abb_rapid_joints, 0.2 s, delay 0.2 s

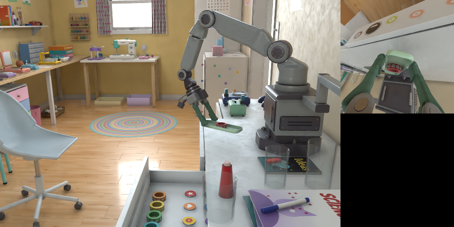R joints 23 62 99 8 54 5, 293 -97 70, -47 32 -82, -57 -82 0, 58. Camera 339 1185 452, 9 -96 -27, -100 -8 -2
MoveAbsJ [23.0,61.9,99.0,8.1,53.6,4.8], vmax, fine, tool0;
g_MoveTo 58.3;

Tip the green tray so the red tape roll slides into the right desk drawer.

MoveAbsJ [5.0,50.4,105.8,8.5,46.5,8.1], vmax, fine, tool0;
g_MoveTo 45.2;
